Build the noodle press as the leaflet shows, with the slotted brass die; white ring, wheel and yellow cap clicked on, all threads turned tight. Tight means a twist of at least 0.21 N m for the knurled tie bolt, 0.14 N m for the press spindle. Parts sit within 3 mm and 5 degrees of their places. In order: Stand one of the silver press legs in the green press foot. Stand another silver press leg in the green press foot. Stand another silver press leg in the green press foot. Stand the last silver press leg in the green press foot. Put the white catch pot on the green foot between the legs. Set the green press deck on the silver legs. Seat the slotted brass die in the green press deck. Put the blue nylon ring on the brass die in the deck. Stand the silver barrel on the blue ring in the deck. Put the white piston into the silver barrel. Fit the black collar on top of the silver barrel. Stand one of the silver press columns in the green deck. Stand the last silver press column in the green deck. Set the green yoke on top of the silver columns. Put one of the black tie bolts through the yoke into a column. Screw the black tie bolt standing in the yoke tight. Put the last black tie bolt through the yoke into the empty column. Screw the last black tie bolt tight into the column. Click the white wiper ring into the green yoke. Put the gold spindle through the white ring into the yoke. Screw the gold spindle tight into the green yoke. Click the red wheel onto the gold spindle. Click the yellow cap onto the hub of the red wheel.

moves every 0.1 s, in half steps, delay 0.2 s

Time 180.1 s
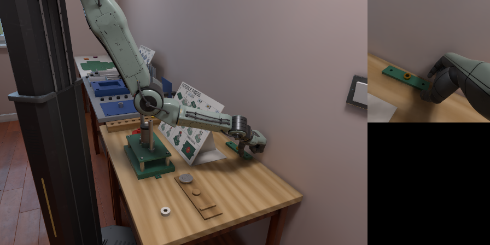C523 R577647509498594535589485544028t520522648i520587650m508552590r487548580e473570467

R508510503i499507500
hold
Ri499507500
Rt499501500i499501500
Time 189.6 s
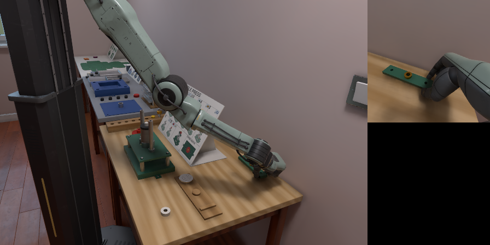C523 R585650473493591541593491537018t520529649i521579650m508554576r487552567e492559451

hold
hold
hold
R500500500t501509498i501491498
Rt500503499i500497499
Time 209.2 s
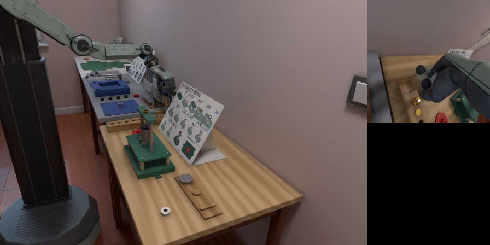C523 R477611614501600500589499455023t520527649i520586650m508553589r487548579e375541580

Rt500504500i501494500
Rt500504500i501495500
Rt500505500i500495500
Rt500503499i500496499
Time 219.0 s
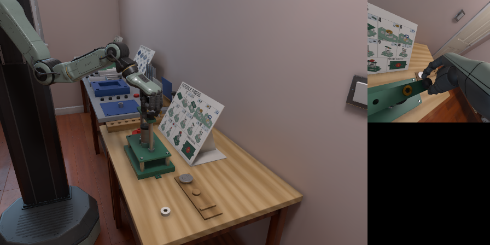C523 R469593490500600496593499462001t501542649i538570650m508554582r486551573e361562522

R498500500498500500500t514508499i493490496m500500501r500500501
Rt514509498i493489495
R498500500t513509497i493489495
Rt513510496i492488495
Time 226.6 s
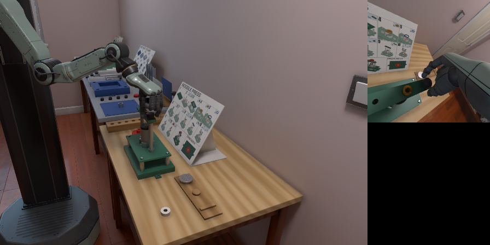C523 R469593490500600496593498462005t499540649i539572650m508554583r486551574e360562523

Rt513508500i493489497
Ri493489496
Rt514508498i493489495
Rt514509497i492489495
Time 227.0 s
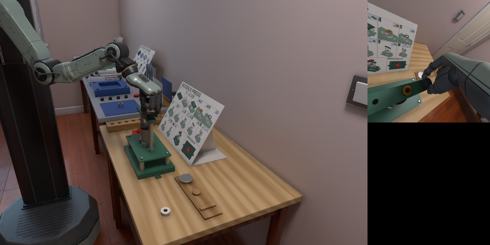C523 R469593490500600496593498462002t503541649i537572651m508554583r486551574e360562523

Rt514510497i491488495
Rt514512496i492488495
Rt513514496i494487495
Rt512515495i496486495
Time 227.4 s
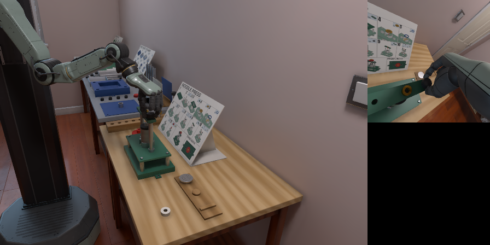C523 R469593489500600496593498462011t511536649i528576651m508554583r486551574e360562523

hold
Rt502498500i498502500
Rt500495500i499505500
Rt498496500i502504500
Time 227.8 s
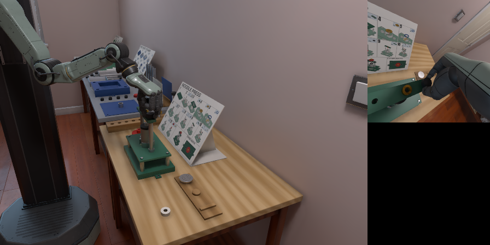C523 R469594489500600496593498462014t518533649i521578650m508554583r486551574e360562523

Rt492499500i508501500
Rt485505500i514496500
Rt483509500i516492500
Rt489510499i511491499
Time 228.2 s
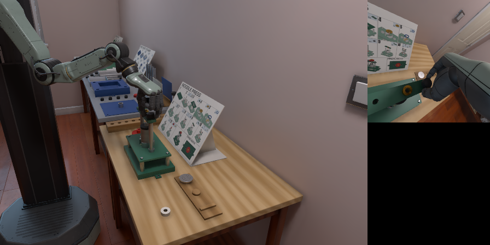C523 R469593490500600496593498462019t513530649i526582650m508554583r486551574e360562523

Rt500511499i502490498
Rt508513499i494487497
Rt512514499i492486496
Rt513508500i493489497
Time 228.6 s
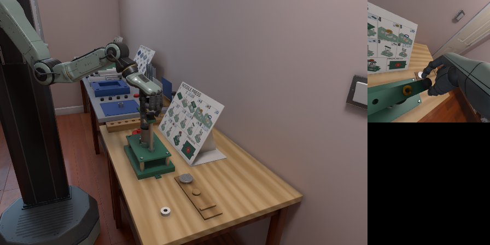C523 R469593490500600496593498462002t501542649i539571649m508554583r486551574e360562523

hold
Rt513508499i493489496
Rt513509498i492489496
Rt514510497i492489495
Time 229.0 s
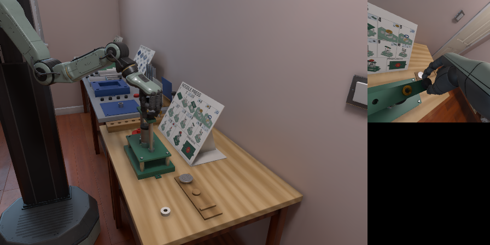C523 R469593489500600496593498462004t505540649i536572651m508554583r486551574e360562523

Rt514511496i492488495
Rt514513496i493488495
Rt513514495i494487495
hold
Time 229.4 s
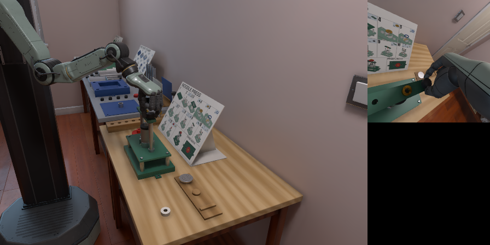C523 R469593489500600496593498462011t512535649i527576651m508554583r486551574e360562523

Rt503499500i497501500
Rt500496500i499504500
Ri500505500
Rt495498500i506502500
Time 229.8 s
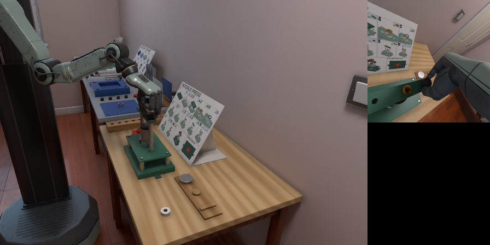C523 R469593489500600496593498462015t518532649i521579650m508554583r486551574e360562523

Rt488502500i512498500
Rt483507500i516493500
Rt485510500i513491500
Rt495510499i505491499
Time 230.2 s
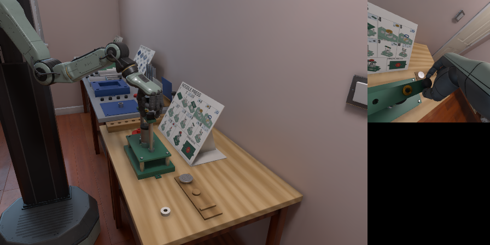C523 R469593490500600496593498462018t509531649i530581650m508554583r486551574e360562523

Rt506513500i497488498
Rt512514499i493486496
Rt514509500i493488497
hold
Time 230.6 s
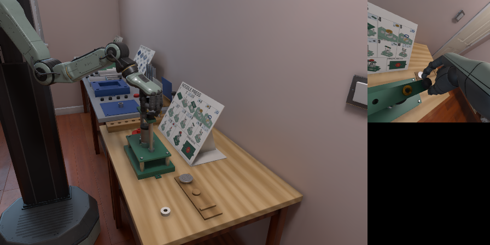C523 R469593490500600496593498462001t501542649i538571650m508554583r486551574e360562523

Rt513508499i493489496
Rt512509498i492489495
Rt513510497i491489495
Rt514511497i492489495
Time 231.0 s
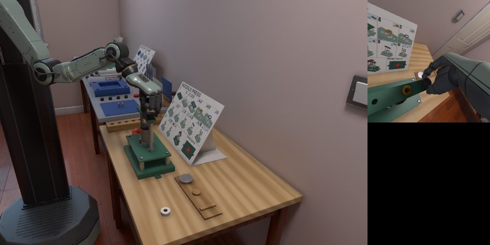C523 R469593489500600496593498462005t506540650i536573651m508554583r486551574e360562523

Rt514512496i493488495
Rt513514495i494487495
Rt512515495i496486495
Rt504499500i496500500
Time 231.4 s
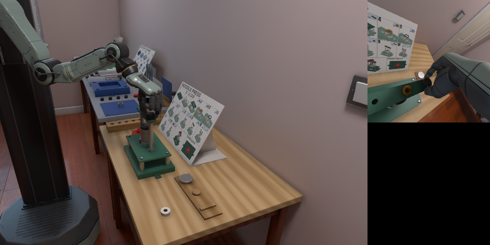C523 R469593489500600496593498462012t513535649i526577651m508554583r486551574e360562523

Rt502497500i498503500
Rt501496500i499505500
Rt498497500i503503500
Rt491500500i510500500
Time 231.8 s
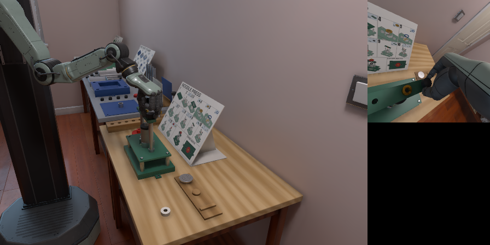C523 R469593490500600496593498462017t518531649i520580650m508554583r486551574e360562523

Rt484506500i515494500
Rt484510500i515491500
Rt491510499i509491499
Rt501511499i500490498
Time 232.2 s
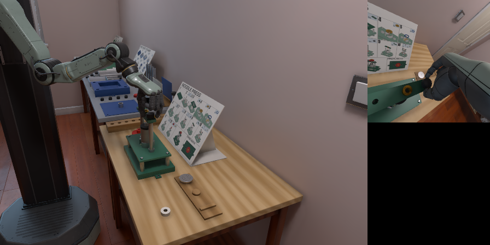C523 R469593490500600496593498462015t505532649i534579651m508554583r486551574e360562523

Rt509513499i493487497
Rt512513499i492486496
Rt513508500i493489497
hold
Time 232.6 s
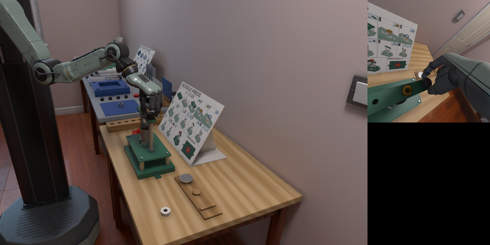C523 R469593490500600496593498462001t501542649i537571650m508554583r486551574e360562523

Rt513508499i493489496
Rt513509498i492489495
Rt514510497i492489495
Rt514512496i492488495
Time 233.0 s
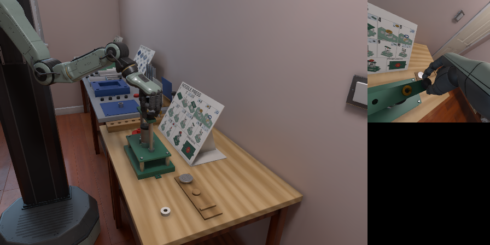C523 R469593489500600496593498462005t505540649i535573651m508554583r486551574e360562523

Rt514513496i494487495
Rt512514495i495486495
Rt510515495
Rt503498500i498502500
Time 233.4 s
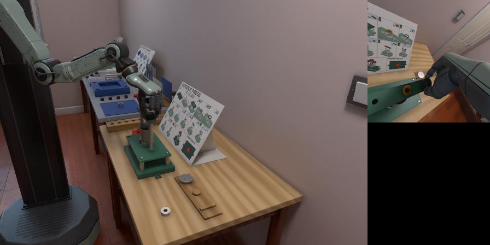C523 R469593489500600496593498462012t515534649i524578651m508554583r486551574e360562523

Rt501496500i499505500
Rt499496500i501504500
Rt493499500i506502500
Rt486503500i513497500
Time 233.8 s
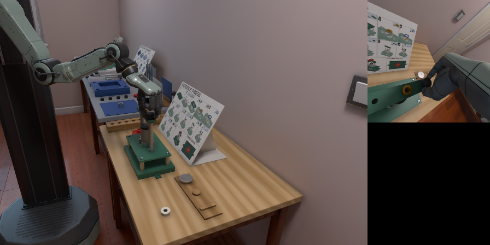C523 R469593490500600496593498462018t518531649i521581650m508554583r486551574e360562523

Rt483508500i516492500
Rt488510500i512490500
Rt497511500i503490499
Rt507513499i496488497
